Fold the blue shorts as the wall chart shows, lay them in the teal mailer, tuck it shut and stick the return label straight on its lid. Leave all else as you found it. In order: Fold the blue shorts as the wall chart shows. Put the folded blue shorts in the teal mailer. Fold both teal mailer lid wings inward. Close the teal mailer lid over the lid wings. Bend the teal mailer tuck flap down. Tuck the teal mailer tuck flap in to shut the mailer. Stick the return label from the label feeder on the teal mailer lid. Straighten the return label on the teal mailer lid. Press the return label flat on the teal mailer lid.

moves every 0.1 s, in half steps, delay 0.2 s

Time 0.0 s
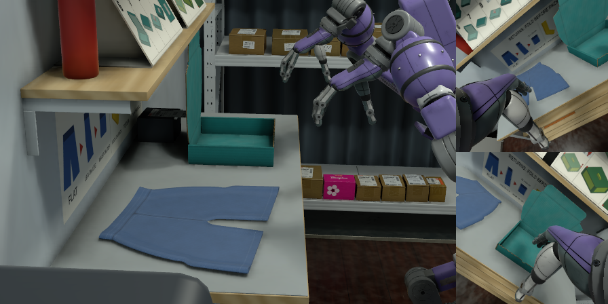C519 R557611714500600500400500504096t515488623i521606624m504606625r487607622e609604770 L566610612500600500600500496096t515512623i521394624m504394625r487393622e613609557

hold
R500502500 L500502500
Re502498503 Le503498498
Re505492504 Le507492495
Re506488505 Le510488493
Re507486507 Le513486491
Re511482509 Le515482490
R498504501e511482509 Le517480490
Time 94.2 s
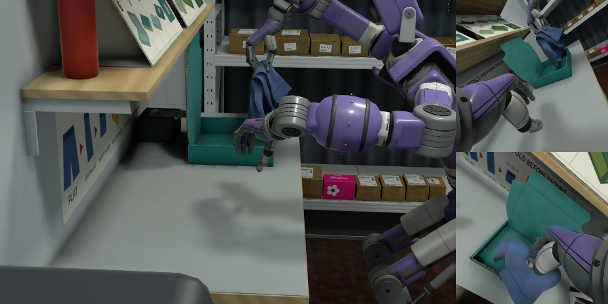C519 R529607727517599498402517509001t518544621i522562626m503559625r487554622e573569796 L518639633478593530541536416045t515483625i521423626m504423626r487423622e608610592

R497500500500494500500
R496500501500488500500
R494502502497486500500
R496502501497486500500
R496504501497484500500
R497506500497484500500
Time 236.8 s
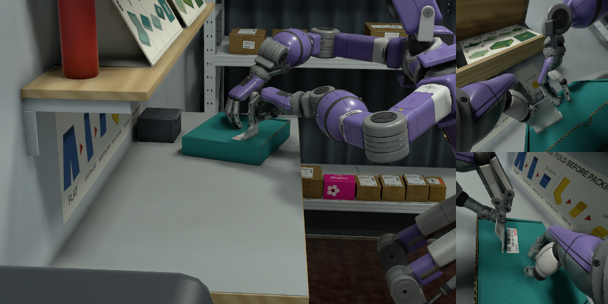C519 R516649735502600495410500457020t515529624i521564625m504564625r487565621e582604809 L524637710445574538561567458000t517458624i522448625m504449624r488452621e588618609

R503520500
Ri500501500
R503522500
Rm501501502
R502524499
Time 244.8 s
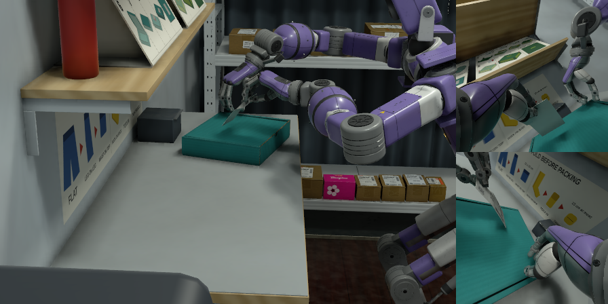C519 R510645765496600493408493461020t515529625i521564625m504565625r487565621e595605823 L519626722430561537554579471000t514458624i520449625m504448624r488453620e578624622

R495500523501502502500 L495504518501498502500
R496500515501502502500 L495504518501496502500
R497500510 L494506516501496502500
L495506518501498502500
L494504516501498502500e488502518
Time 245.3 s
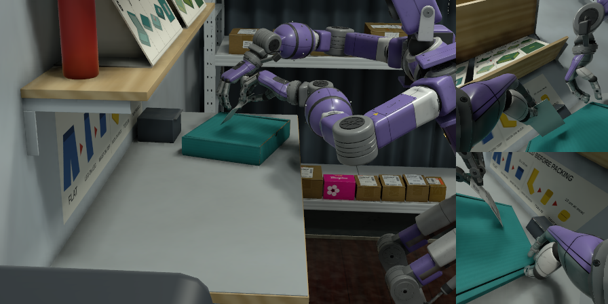C519 R509645771494600493407492463020t515529625i521564625m504565625r487565621e596605824 L517627727428559536553580474000t514458624i520449625m504448624r488453620e575627628

L494504516
L496504515500498503500
L498504514500498503500
L496504512501498502500
L496504512
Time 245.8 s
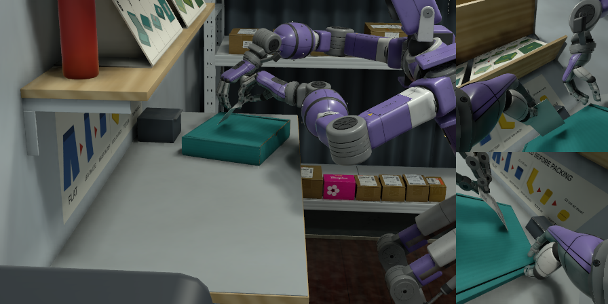C519 R509645771494600493407492463020t515529625i521564625m504565625r487565621e596605824 L516628731426558535552581475000t514458624i520449625m504448624r488453620e572628632

L496504512500498500500t505477490
hold
hold
hold
hold
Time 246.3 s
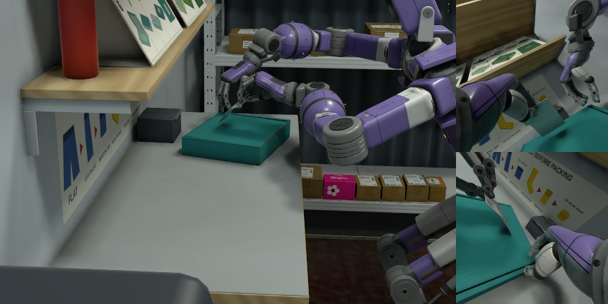C519 R509645771494600493407492463020t515529625i521564625m504565625r487565621e596605824 L516629733426558534552582476000t515458624i520449625m504448624r488453620e571630635

hold
L503498500
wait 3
R499498498 L497502500
L496504501
R498496497 L494506499
R498496494 L497508500
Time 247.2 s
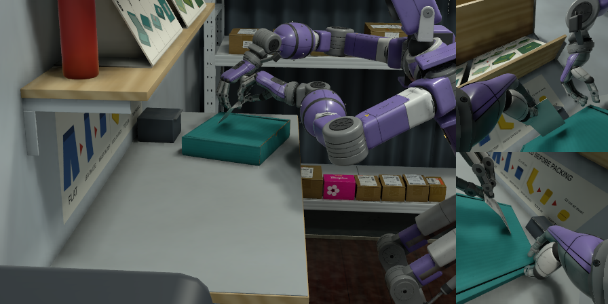C519 R508645771494600493407492463020t515529625i521564625m504565625r487565621e596605824 L516629733426558534552582476000t515458624i520449625m504448624r488453620e571630635

R498496494502498499500 L497508500500502500500
R499498491 L499508498
R497498490 L499508498
R497496490500500497500e493490493 L499508498
R499496488 L502508499500502500500
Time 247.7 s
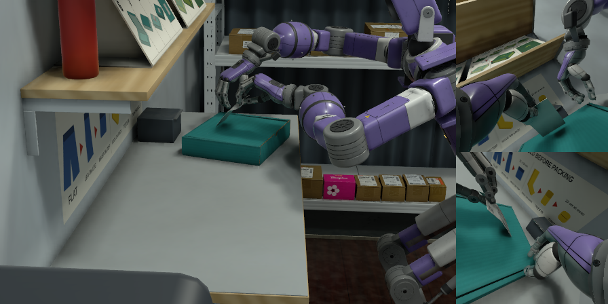C519 R508644769495600494408493463020t515529625i521564625m504565625r487565621e595605823 L515631733426558535552582475000t515458624i520449625m504448624r488453620e572631634

R498496487 L503510498
R500500486502498499500 L507510495499500498500
R498500484 L509510496499500496500e501494494
R497500482500498497500 L509508496499500496500
R498500480 L509508496498500497500
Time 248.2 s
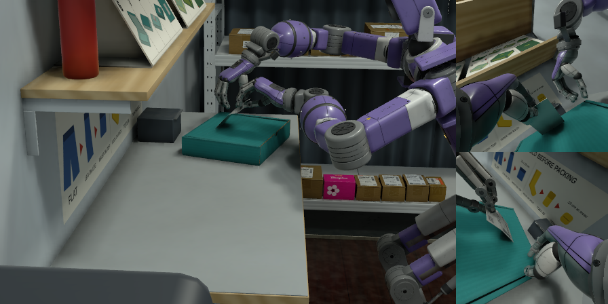C519 R508643765496600495408495462020t515529625i521564625m504565625r487565621e592603820 L516633732427559535553581474000t515458624i520449625m504448624r488453620e573631633

R499500474500498497500 L509512496498500497500
R499500471500496497500 L510512497498500497500
R497500468 L508512497498500497500
R499500467500498497500 L506512498499500496500
R497500465500498497500 L506512498499500496500
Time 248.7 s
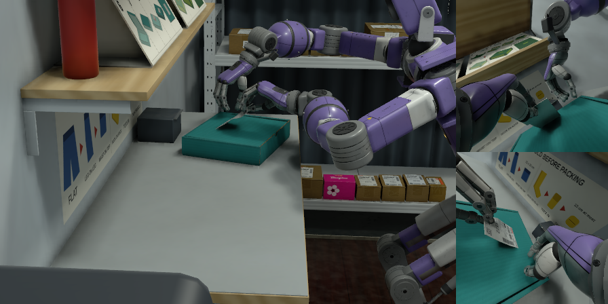C519 R507643759499600495409497460020t515529625i521564625m504565625r487565621e588603816 L518636731429561534555579473000t515458624i520449625m504448624r488453620e574631632

R497500465500496497500 L506512498
R499502467 L505512497499500498500
R499502467499498498500 L505510497498500497500
R498502470499498498500 L503508498498500497500
R499500474 L503508500498500497500
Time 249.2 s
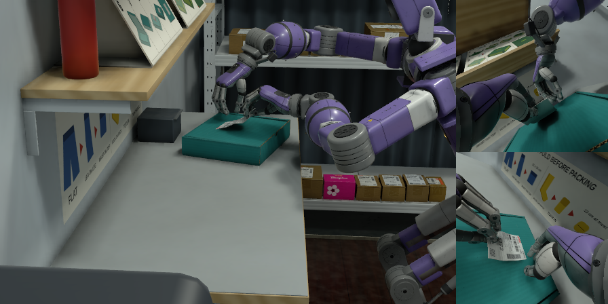C519 R507643749501600495409499457020t515529625i521564625m504565625r487565621e584602811 L520640730431564533557577472000t515458624i520449625m504448624r488453620e574633631

R498502477500500497500 L503510500
R498504477 L502508499499500496500
R497508478 L502508499
R497510482 L502506499499500498500
R498510484502500499500 L502506499499500498500
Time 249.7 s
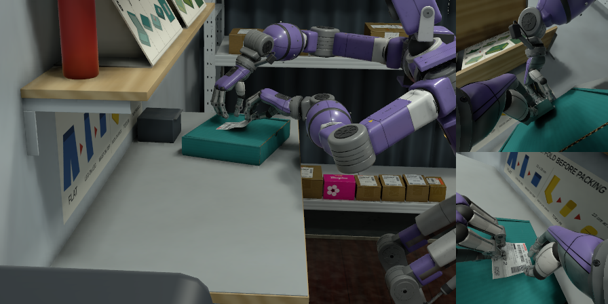C519 R506644742503600495410501457020t515529625i521564625m504565625r487565621e581603807 L521642730433567532560575471000t515458624i520449625m504448624r488453620e575633631

R498508484 L502506499498500497500
R497508485 L500506500
R498508487 L500504500499500498500
R500506493 Lt504478490m500507496
hold
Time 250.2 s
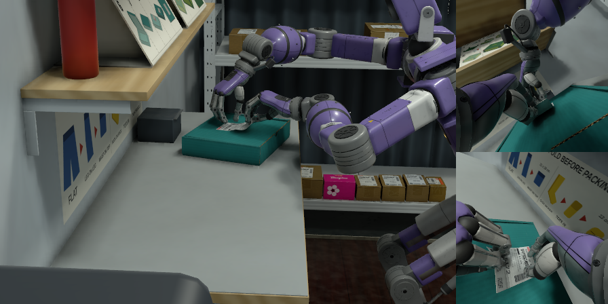C519 R505647738504600496410502457020t515529625i521564625m504565625r487565621e579603803 L521644730434568531561573470000t515458624i520449625m504448624r488453620e575633631

R500500500
hold
R500502500
R500508500
R500514500
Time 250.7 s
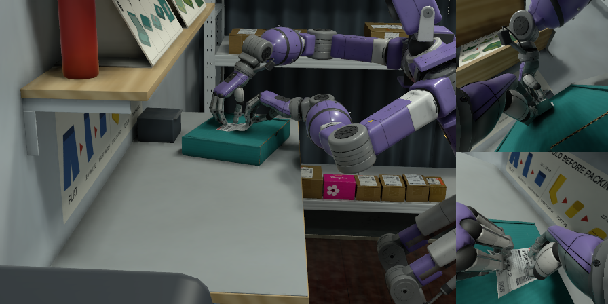C519 R505647738504600496410502457020t515529625i521564625m504565625r487565621e578603803 L521644730434568531562573470000t515458624i520449625m503449623r488453620e575633631

R500516500
R500514500
R502518499
Rm500500501
hold
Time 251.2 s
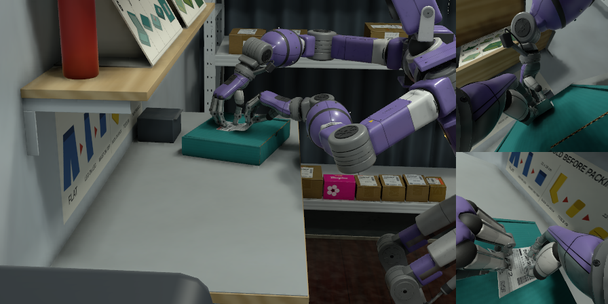C519 R505649737503600495410501457020t515529624i521564625m504565625r487565621e578604803 L521644730434568531562573470000t515458624i520449625m503449623r488453620e575633631

Rm500500501
R501516502t501500500
hold
hold
R501518502
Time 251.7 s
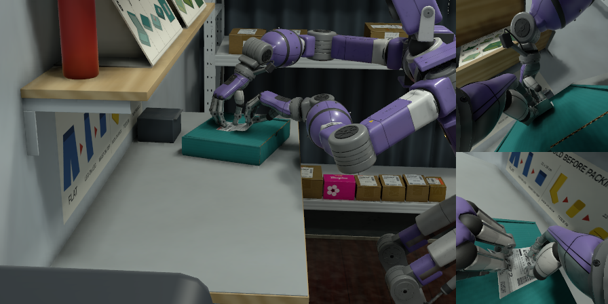C519 R505649737503600496410501457020t514529624i521564625m504564625r487565621e578604803 L521644730434568531562573470000t515458624i520449625m503449623r488453620e575633631

hold
Rt502501500
Rm500501501
hold
Lt502478490m501506497
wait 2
Lt501489496i500508497m500503498
R501516502 Lt501500500i500501500m499500500
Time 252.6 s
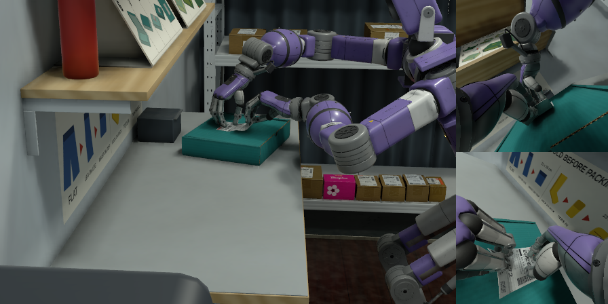C519 R505649737503600496410501457020t515529624i521564625m504564625r487565621e578604803 L521644730434568531562573470000t515458624i520449625m504448624r488453620e575633631

Rm500502501 Lt500501500i500499500m500499500r500499500
R501518502m500502502 Lt500501500i500498500m500498500r500498500
Lt500501500i500498500m500497500r500497500
Lt500502500i500497500m500497500r500496500
Rm500503502 Lt500509500i500491500m500491501r500488501
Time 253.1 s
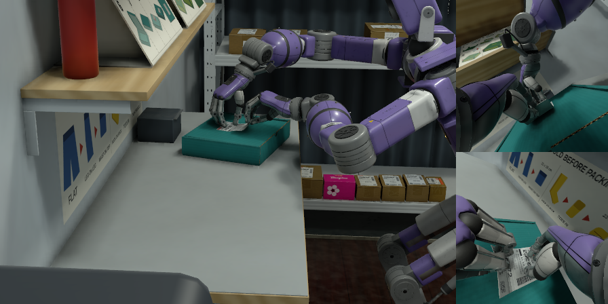C519 R505649737503600496410501457020t515529624i521564625m504564625r487565621e578605803 L521644730434568531562573470000t515461624i520447625m503447624r488451620e575633631

Rt502502500 Lt500513499i500488500m500490501
Lt500513499m501491501r500489501
Lt500509499r499492501
Lt500506499
Rm499504502 Lt500503499
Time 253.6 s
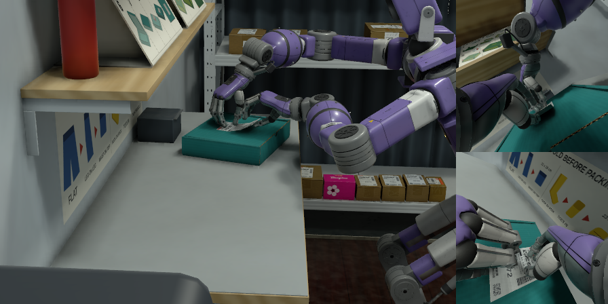C519 R505649737503600495410501457020t515529624i521564625m504563625r487565621e579605803 L521644730434568531561573470025t515475624i520434625m504435625r488437621e575633632

Lt499501500
hold
Lt499499501
Rm500505502 Lt499498501
Rm500505503 Lt500497501
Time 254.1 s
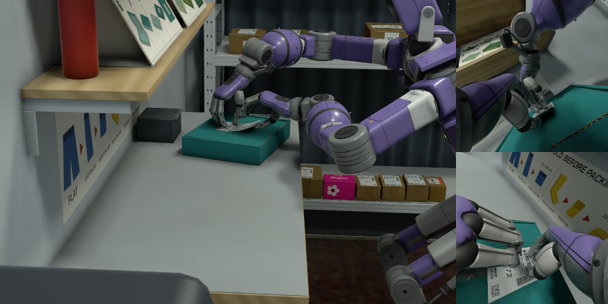C519 R505649737503600495410501457019t515530624i521564625m504563625r487565621e579605803 L521644730434568531561573470029t515477624i520434625m504434625r487433622e575633631

R501516502 Lt500497500
Rm500506503 Lt500497500
R501518502t499499500 L498502501t500498500
hold
Rt498499500m500507504
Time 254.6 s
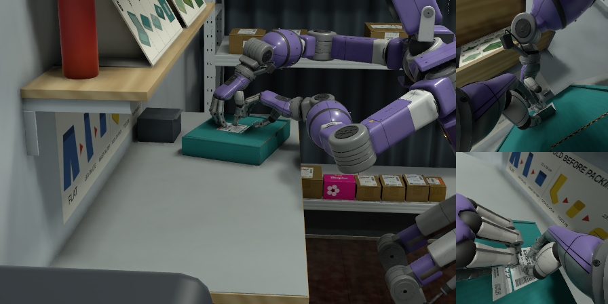C519 R505649737502600496410500457018t517531624i521564625m504563624r487565621e579605803 L521644730434568531562573470025t515474624i520434625m504434625r487433622e575633631

hold
Rt498499500 L497502500
Rm500508504
Ri501500501 L497502500
Rm499509505
L498502501
Rt501500500i500501500
Rm500510504 L502502499
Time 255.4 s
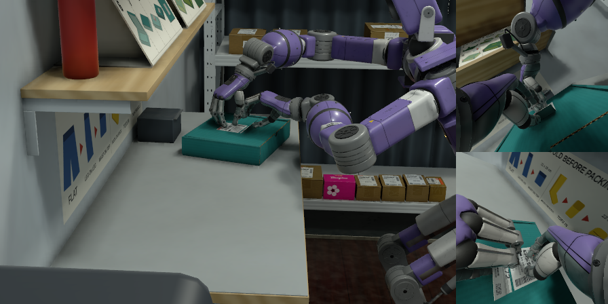C519 R505649737502600495410500457019t514529624i522564626m504563625r487565621e579605803 L521644730434568531562573470024t515473624i520434625m504434625r487433622e575633631

L505500497500500497500
L508500497499500496500e498490497
Rm500511504 L508500497
L507500495499498498500
L507500495498498497500
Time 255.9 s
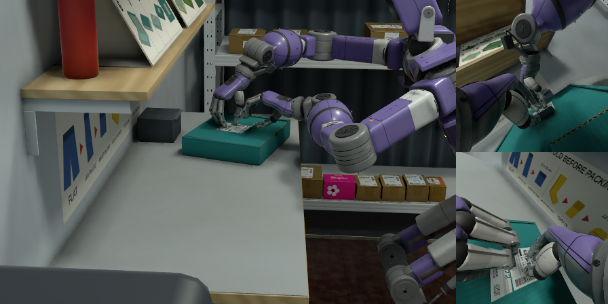C519 R505649737502600496410500457019t515529624i521564626m504563625r487565621e579605803 L523644729435570531563572470024t515473624i520434625m504434625r487433622e575632631

Rm499512505 L508500497498500497500
L508500497
Ri499500500 L508500497499500498500
L508502497499500496500
Rm500513505 L506502498
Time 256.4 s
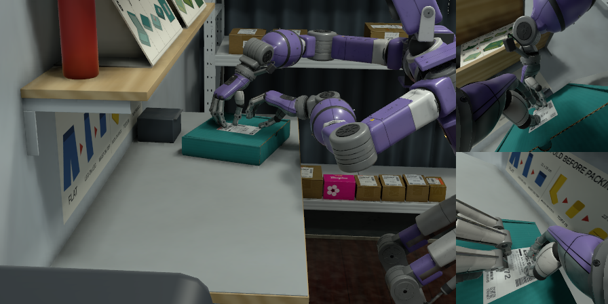C519 R505649737502600496410500457019t515529624i521564626m504563625r487565621e579605803 L526644728436571530564570469024t515473624i520434625m504434625r487433622e575632630

L505500497499500498500
L507500495499500498500
L507500495498500497500
Ri501500500m500514505 L503502498
hold
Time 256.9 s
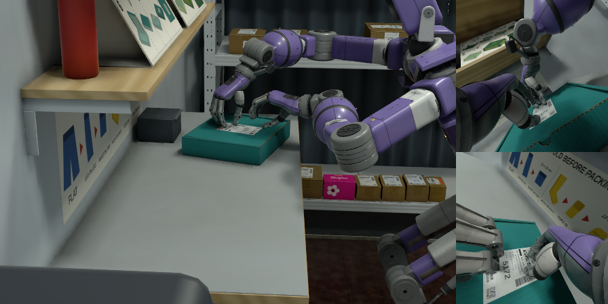C519 R505649737502600496410500457019t515529624i520564626m504563625r487565621e579605803 L528644727438573529566568469024t515473624i520434625m504434625r487433622e575631629

hold
L499502496499498496500i501499500m500499500r500499500
Rm499514505 L500502490497496492500t500501500i501498500m500498500r500498500
Rm499515505 L498500484495496489500
L497500482494496487500t500502500i500498500m500498500r500498500
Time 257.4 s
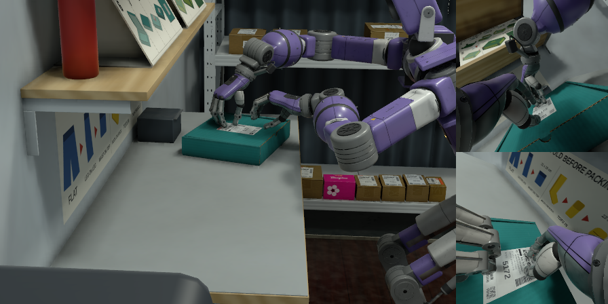C519 R505649737502600496410500457019t515529624i521564626m504563625r487565621e579605803 L529644726440575527569566469025t515473624i521433625m504433625r487432622e575630629

L498500480495496486500e498474487
L498500477494498485500t500503500i500498500m500498500r500498500
L499500471494498485500
Rm500515505 L500502468494500485500t500502500i500498500m500498500r500498500
Rm500516505 L499502464493500483500
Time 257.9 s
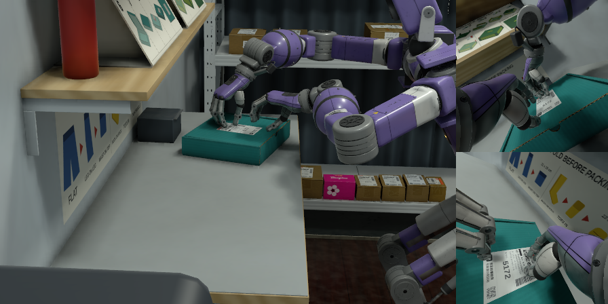C519 R505649737502600496410500457020t515529624i521564626m504564625r487565621e579605803 L529644719450584521577555467031t515476624i521430625m504430625r487429622e575625625

L498502462492500481500
L496504463493500483500
L495506465493500483500
L494512467494500485500
Rm499516505 L494516470495500486500
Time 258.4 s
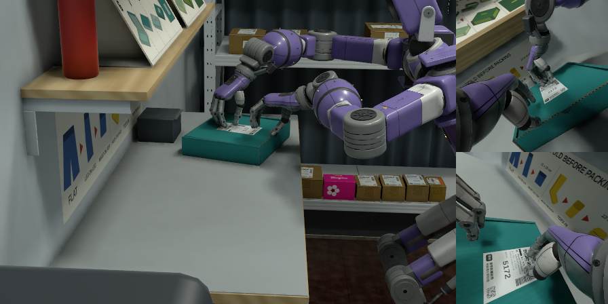C519 R505649737502600496410500457020t515529624i521564626m504564625r487565621e579605804 L530645709463592515584540464033t515477624i521429625m504429625r487428622e579619618

L494516477496500491500
L495514486497500492500e506490491
L496516491
L495514493
Rm500517505 L496512498499500498500
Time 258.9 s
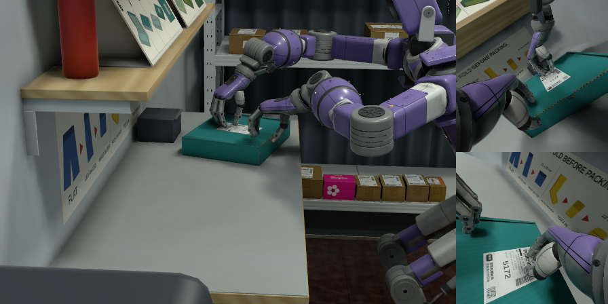C519 R505649737502600496410500457020t515529624i521564626m504564625r487565621e579605804 L529649704471595512587531463033t515477624i521429625m504429625r487428622e582617615

L496510498
L497508500
hold
Rm499517506
hold
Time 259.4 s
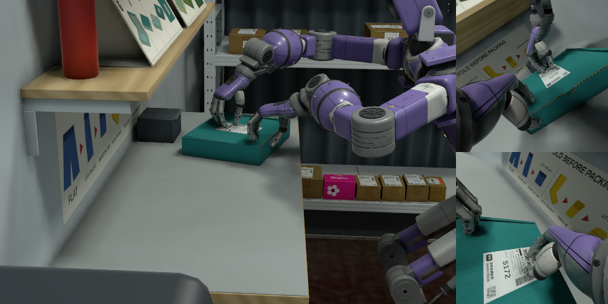C519 R505649737502600496410500457020t515529624i521564626m504564625r487565621e579605804 L529651703472595512588531463033t515477624i521429625m504429625r487428622e582618615

hold
L497508500
L497512500
L497514500
L498516501
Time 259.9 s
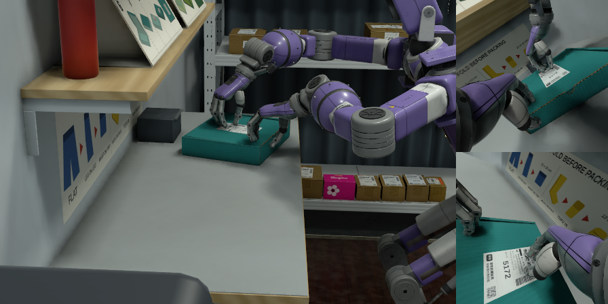C519 R505649737502600496410500457020t515529624i521564626m504564625r487565621e579605804 L529652703471595512587531463033t515477624i521429625m504429625r487428622e582618614

Rm500517505 L498518501
L497518500m500500501
L497518500
hold
Lm500500502
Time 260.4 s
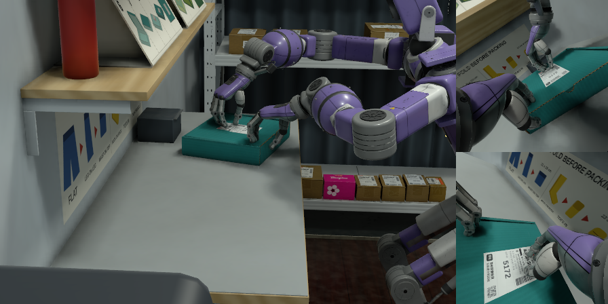C519 R506649737502600496410500457020t515529624i521564626m504565626r487565621e579605804 L529652703470594512587533463033t515477624i521429625m504429625r487428622e583619614

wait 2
R500518500
R503518498501500494500m500516505 Li499500500m500499502
R508516497503500493500
R508516494504498492500
R510518493m500512504
R510518493503498493500m501510503 Li500500501
R508518494m501507503 Lm500498503
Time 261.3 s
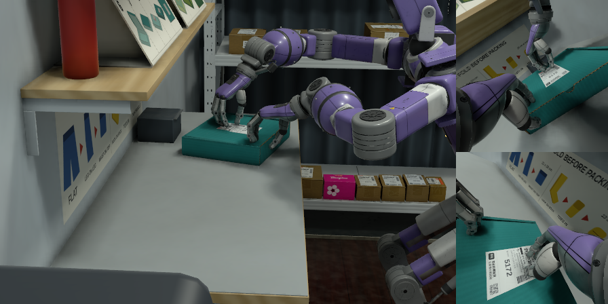C519 R507648737503600498410502457022t515530624i521564626m503570627r487565621e579604803 L528652703470594512587533463033t515477624i520429625m504429625r487428622e583619614

Rm501505502
Rm501503502 Li501500500
Rm502501502
Rm502499501
R507518495m501498501
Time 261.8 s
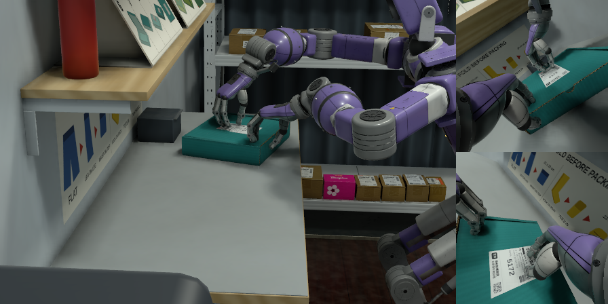C519 R508648737504600499410503457024t515529624i521564626m503572627r487565621e578603803 L529652703469594512587533463033t515477624i521429626m504429625r487428622e583619614

R511516495m501497500 Lm500497502
R517514496m501497500 L498518501
R517512496m501496500
R515512497m500496500
R515510497 Lm500496503
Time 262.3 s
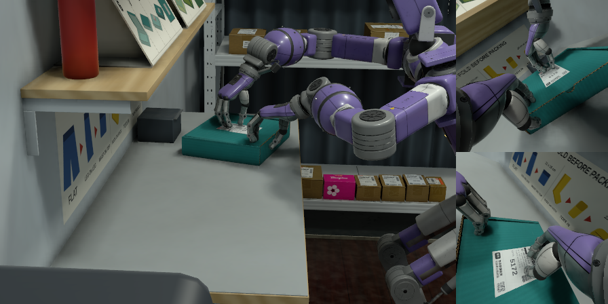C519 R510648736504600499410504457022t515529624i521564626m505568627r487565621e579603804 L528652703469594512587533463033t515477624i521429626m504429625r487428622e582619614

R515510497m500498500 Li500500499
R512510496
R510510497m500499500
hold
Rm499500500 Lm499495503
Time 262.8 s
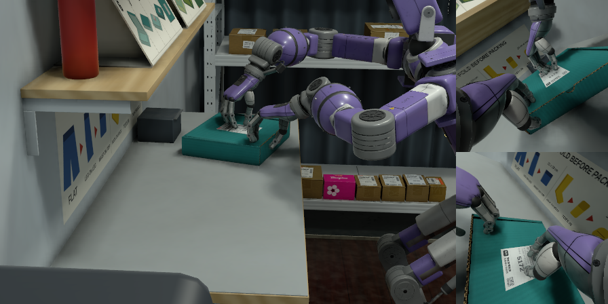C519 R513649735505600499410504457020t515529624i521564626m505564626r487565621e580603805 L528652703470594512587533463033t515477624i521429625m504430625r487428622e582619614

hold
Rm499501500
R504508499
R509510496 Lm500494503
R517512493
R520512491m501501501
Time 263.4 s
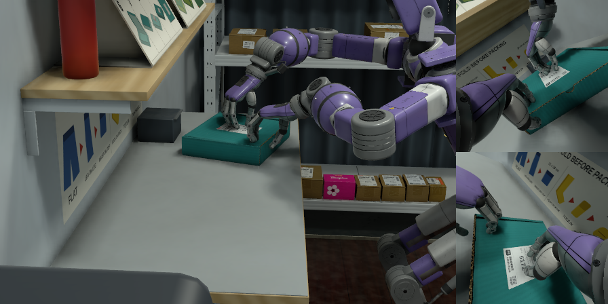C519 R515649734505600499410504457020t515529624i521564626m503564625r487565621e580603805 L529652703470594512587533463033t515477624i521429625m503430625r487428622e582619614

R519512492
R519512492
R519512492i499500500 Lm501494503
R520512491
R519512489 Lm501493503
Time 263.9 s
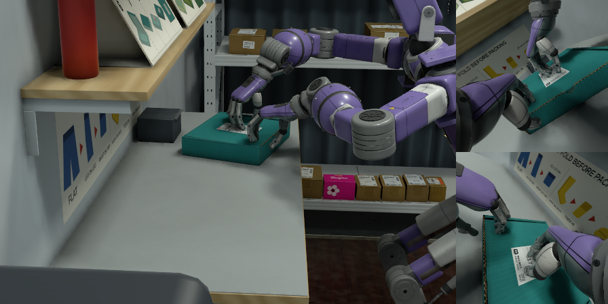C519 R519649732505600499410504457019t515529624i521564625m504564625r487565621e580603806 L529652703470594512587533463033t515477624i521429625m504429625r487428622e582619614

R519512489m500502501 Lm500493503
R520512491i501500500
R519510492
R520512491
R519512489
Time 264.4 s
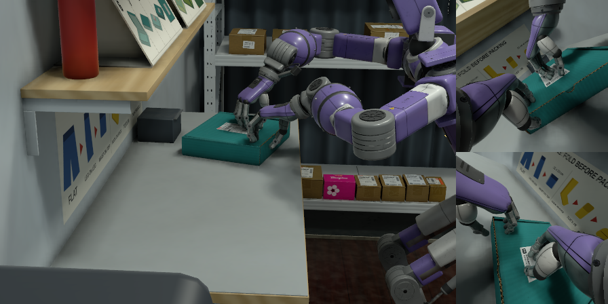C519 R524649730505600499410504457020t515529624i521564625m504564625r487565621e581603807 L529652703470594512587533463033t515477624i521429625m504429625r487428622e582619614

R516510488m500502502 Lm500493503
R508510484
R502512482
R495512479
R492510481
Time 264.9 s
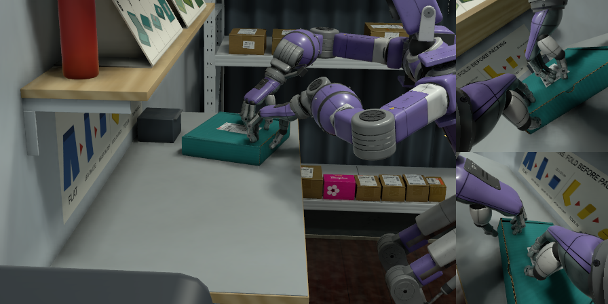C519 R528649726505600499410504457019t515529624i521564625m504562625r487565621e580603805 L529652703470594512587533463033t515477624i521429625m504429625r487428622e582619614

R489510481m500506503 Lm500493503
R486510488i500502501m500507503 Lm500493503
R483512493m500508503
R480512499i500503501m500509503 L497516500
R479512505i500505501m500510504
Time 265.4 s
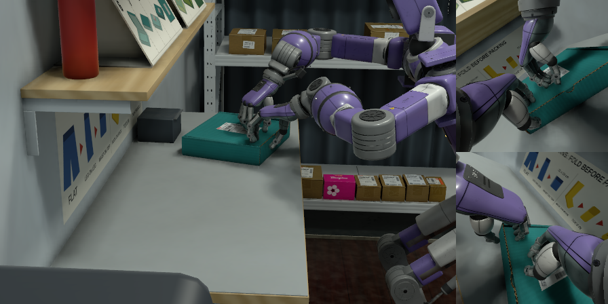C519 R525650722506600499410505457017t515530624i521562625m504560624r487565621e577603801 L529652703470595512587533463034t515477624i521429625m504428625r487428622e582619614

R475512510i500508502m500511504 L496518501
R475512510i500508502m500511504
R475514510m500511504
R476514512i500506501m499511504
R476514512m499511504
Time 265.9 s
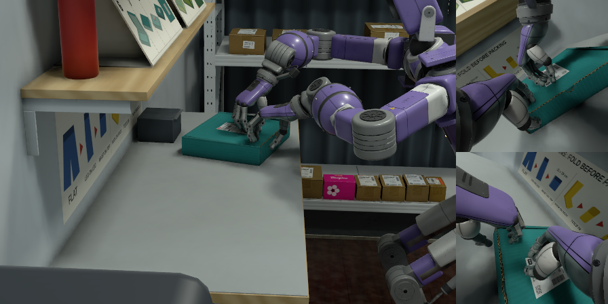C519 R521649723505600499410504456018t515530624i521564625m505563624r487565621e577604800 L529652703470594512587533463034t515477624i521429625m504428625r487428622e583619614

R476514512
R478516511 Lm499495504
R476516512i500502500m499510504
R476514512
R476514512
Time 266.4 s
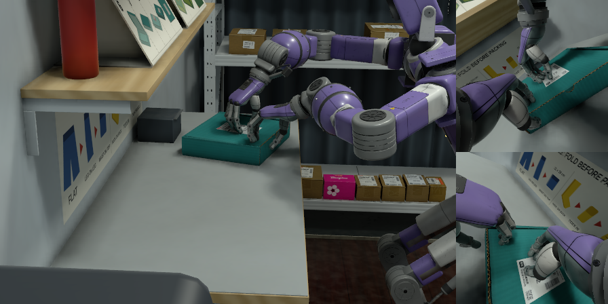C519 R516649725505600498410504456020t515530624i521566626m504564625r487565621e576604800 L529652703469594512587533463034t515477624i521429625m504428626r487428622e582619614

R476514512i500500501 Lm500494503
R476514512m499511504
R476516512i500499500 L497518500
R476516512m499510504 Lm500494502
R476514512
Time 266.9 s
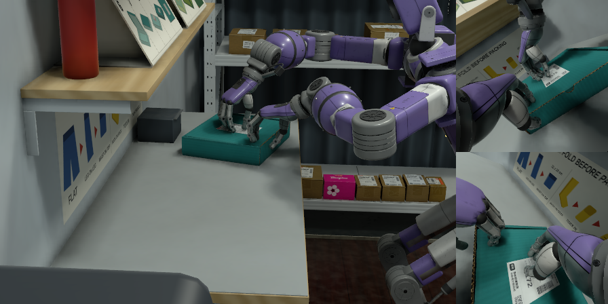C519 R511649727505600498410504456020t515530624i521565626m504564625r487565621e576604798 L529652703469594512587533463033t515477624i521429625m504429626r487428622e583619614

R476514512m499511505 Lm500495502
R476514512i501500500
R478516513i500499500
R480516517500502497500 Lm500496502
R487514519m499513505
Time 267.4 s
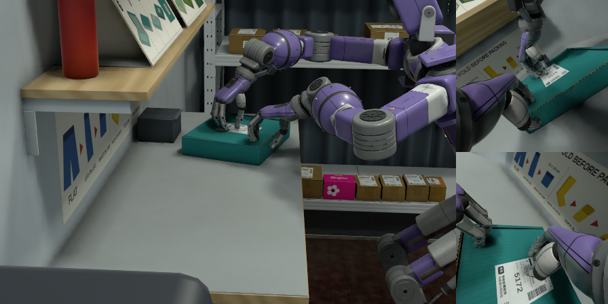C519 R506649730505600499410504456020t515530624i521565626m504563625r487565621e575604796 L529652703470594512587533463034t515477624i521429625m504428626r487428622e583619614

R492514523 L496518501
R497516524
R501516526
R504516527m499509503
R504516527m499506502 Lm499497503
